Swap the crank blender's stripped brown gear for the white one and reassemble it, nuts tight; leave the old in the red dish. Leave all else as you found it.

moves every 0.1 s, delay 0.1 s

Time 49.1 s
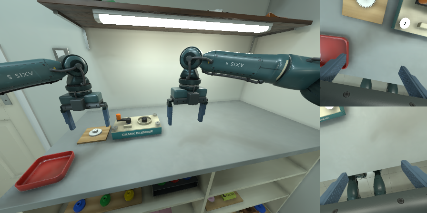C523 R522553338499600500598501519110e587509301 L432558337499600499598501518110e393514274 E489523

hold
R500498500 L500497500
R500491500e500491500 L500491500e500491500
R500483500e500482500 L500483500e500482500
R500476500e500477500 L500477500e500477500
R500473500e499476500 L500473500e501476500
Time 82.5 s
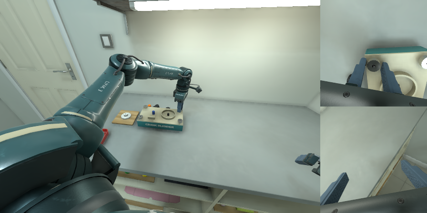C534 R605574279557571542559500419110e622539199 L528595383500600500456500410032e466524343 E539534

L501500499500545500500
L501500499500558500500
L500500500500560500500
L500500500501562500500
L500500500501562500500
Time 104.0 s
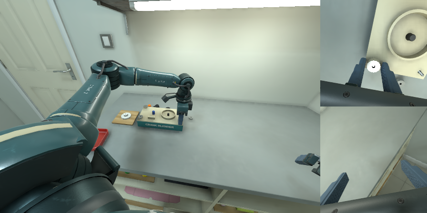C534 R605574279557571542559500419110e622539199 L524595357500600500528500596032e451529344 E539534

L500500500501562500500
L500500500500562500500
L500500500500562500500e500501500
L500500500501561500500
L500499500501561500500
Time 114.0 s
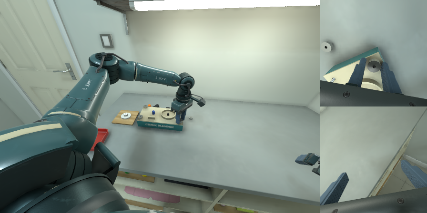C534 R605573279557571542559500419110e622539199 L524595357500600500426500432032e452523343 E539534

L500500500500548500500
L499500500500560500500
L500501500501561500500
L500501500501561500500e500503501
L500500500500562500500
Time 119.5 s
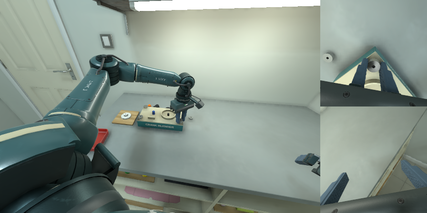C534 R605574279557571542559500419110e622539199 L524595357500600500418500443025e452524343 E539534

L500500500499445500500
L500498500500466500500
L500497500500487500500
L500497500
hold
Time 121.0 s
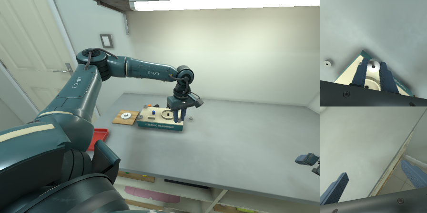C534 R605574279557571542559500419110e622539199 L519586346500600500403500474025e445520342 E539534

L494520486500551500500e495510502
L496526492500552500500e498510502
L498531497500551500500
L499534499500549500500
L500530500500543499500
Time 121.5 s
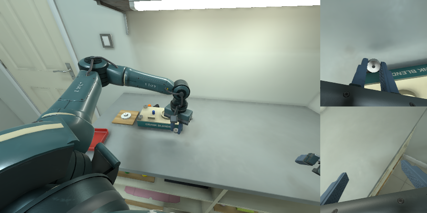C534 R605573279557571542559500419110e622539199 L516598341499600500422500563025e443526343 E539534

L500524500501534499500
L500516500501519500500
L500511500500507500500
hold
L500502500500500500500
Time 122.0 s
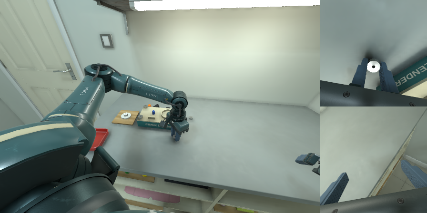C534 R605573279557571542559500419110e622539199 L516608341500600500454500589025e444531344 E539534

hold
hold
L500501500500500500511
L500500500
hold
L500497500500501500500
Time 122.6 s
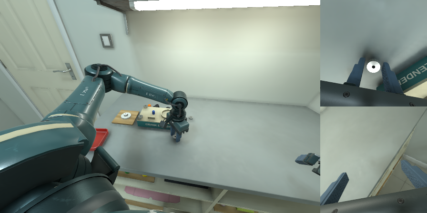C534 R605573279557571542559500419110e622539199 L516608341500600500454500589036e444531344 E539534

L500485500500511500500e499492499
L500470500500523500500e496485497
L499457502500535500500
L495454505500542500503
L487461515500545500500
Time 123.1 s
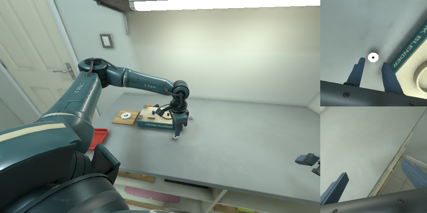C534 R605574279557571542559500419110e622539199 L516597341500600500483500599036e443527343 E539534

L478475526500546501500
L470489536500547501500
L465497542501548500500e473507493
L462500545501547500500e474507492
L463500546501547500500e479507493
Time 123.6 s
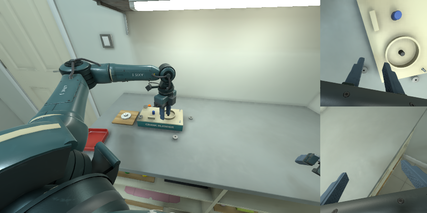C534 R605574279557571542559500419110e622539199 L504585356500600500562500578039e431527340 E539534

L463500546500548501500
L463500545501548501500
L463500544501547500500
L464500543501545500500
L470501536501538501500
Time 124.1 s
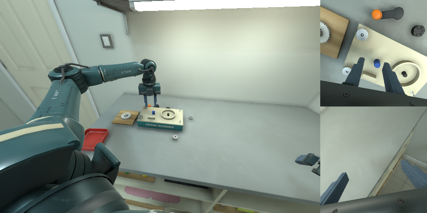C534 R605574279557571542559500419110e622539199 L483585382500600500600500497039e423531337 E539534

L478500527501529501500
L489500514501516500500
L497500505501506500500
hold
hold
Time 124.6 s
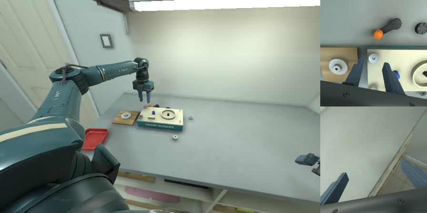C534 R605574279557571542559500419110e622539199 L475585392500600500593500462039e423533337 E539534

hold
hold
L500512500500503500500
L500524499499505500500
L500527499499504501500e502503501
L500520500
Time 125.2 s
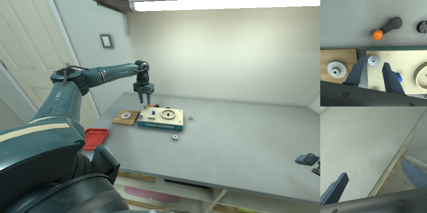C534 R605574279557571542559500419110e622539199 L475590391500600500591500459039e423534338 E539534

L501509500
hold
L500501500
L500500500500500499461
hold
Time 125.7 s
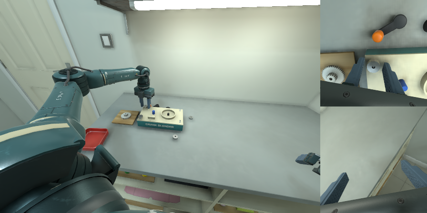C534 R605573279557571542559500419110e622539199 L475595391499600500591500458039e423534338 E539534

L500500500500500500500
hold
hold
hold
L500500500500475500500
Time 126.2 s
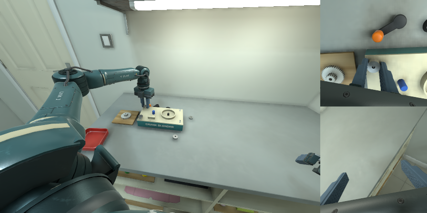C534 R605573279557571542559500419110e622539199 L475595391500600500591500458024e423534338 E539534

L500500500500450500500
L500500500500439500500
L500500500500438500500
L500500500499438500500e501496500
L500500500499439500500
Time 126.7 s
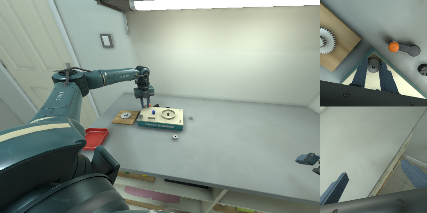C534 R605573279557571542559500419110e622539199 L475595391500600500589500545024e423534338 E539534

L501500500499438500500
L501500500500438500500
L501500500500439499500
L501500501500439499500e501496500
L501500501500438499500
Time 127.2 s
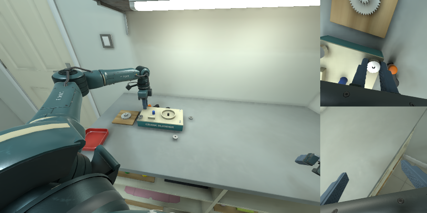C534 R605574279557571542559500419110e622539199 L475595391500600500498500600024e423534338 E539534

L501500501500438499500
L501500501500439499500
L501500501500439499500
L501500501500439499500
L501500501500438499500e500498500
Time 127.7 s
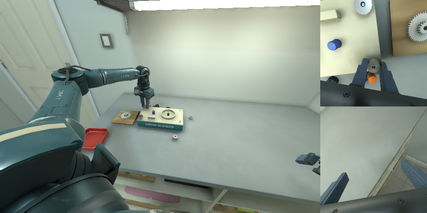C534 R605573279557571542559500419110e622539199 L475595391499600500409499541024e423533338 E539534

L500500501500438499500
L500500501500438499500
L500500502500439499500
L500500501500439499500e501496500
L500500501500439499500
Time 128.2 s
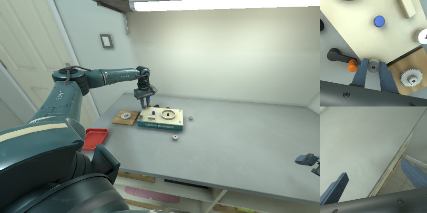C534 R605574279557571542559500419110e622539199 L475596391499600500423499436024e423533338 E539534

L500500501500442499510
L500500501500462499508
hold
L500500500500498500500
L500500500500504500500
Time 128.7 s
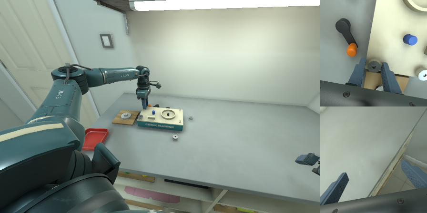C534 R605573279557571542559500419110e622539199 L475595391500600500479500402032e423532338 E539534

L500500500500525500500
L500500500501548500500
L499500500501559500500
L500500500500561500500e500500500
L500500500500562501500
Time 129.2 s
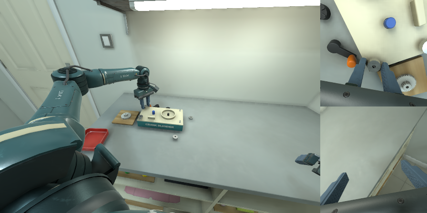C534 R605573279557571542559500419110e622539199 L475595391500600500422500437032e423533338 E539534

L501500500501562500500
L500500500501562500500
L500500500501561500500e500499500
L500500500500562500500
L500499500500562500500
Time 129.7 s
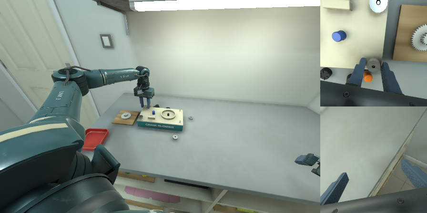C534 R605574279557571542559500419110e622539199 L475595391500600500410500543032e423533338 E539534

L500500500501562500500
L500500500501561500500
L500500500500561501500e501499500
L500500500500561501500
L500500500500561500500
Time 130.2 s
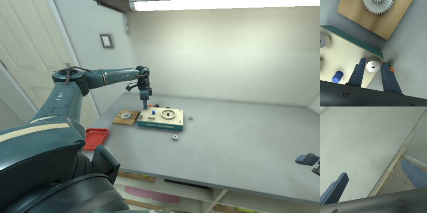C534 R605574279557571542559500419110e622539199 L475595391500600500489500599032e423534338 E539534

L499501500500562500500
L500500500501561500500e500498500
L500500500501561500500
L501499500500562500500
L500500500500562501500
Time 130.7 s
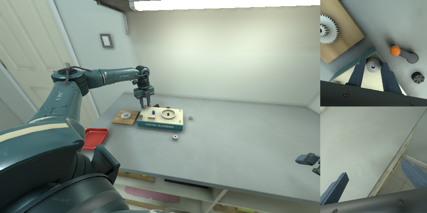C534 R605573279557571542559500419110e622539199 L475595391500600500590500543032e423533338 E539534

L500500500500561500500
L500500500500558500468
L500501500500537500500
L500500500500514500500
hold
